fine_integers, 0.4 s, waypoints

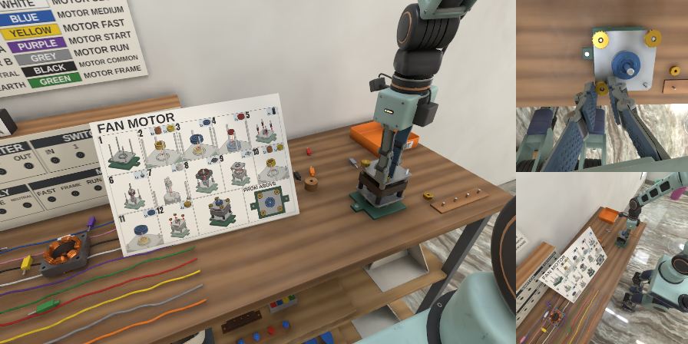R 375 -161 132, 0 0 -100, 25 -97 0, 18. Base. Camera 16 244 489, 77 -24 -59, -33 -94 -6
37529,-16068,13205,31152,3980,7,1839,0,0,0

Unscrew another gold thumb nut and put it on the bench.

37454,-16125,13199,25624,18161,21,908,-5,-4,-1
